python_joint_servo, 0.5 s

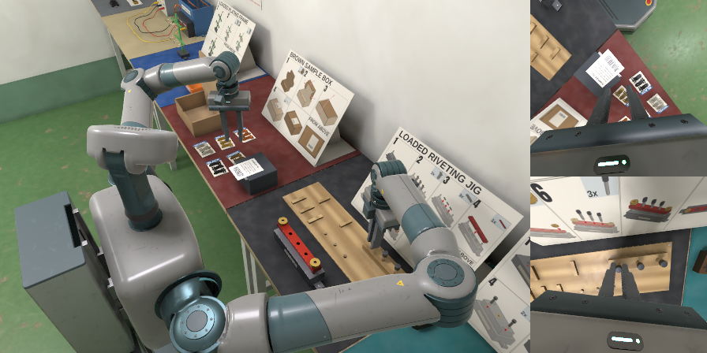R joints 100 27 -99 97 -82 84 85, 617 -106 879, 0 0 -100, -29 -96 0, 14. L joints 102 75 -77 124 107 -108 -71, 431 412 1000, 0 0 -100, -83 55 -1, 35. Torso joints 594. Base. Camera 28 -600 1804, 33 66 -68, 87 -49 -4
right.servo_j([1.739, 0.479, -1.735, 1.699, -1.438, 1.461, 1.492])
right.gripper.move(0.014)
left.servo_j([1.784, 1.305, -1.348, 2.170, 1.865, -1.880, -1.240])
left.gripper.move(0.035)
torso.move(0.594)
base.move(0.000, 0.000, 0.000)

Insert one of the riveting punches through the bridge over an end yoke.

right.servo_j([1.752, 0.476, -1.730, 1.696, -1.427, 1.476, 1.491])
right.gripper.move(0.012)
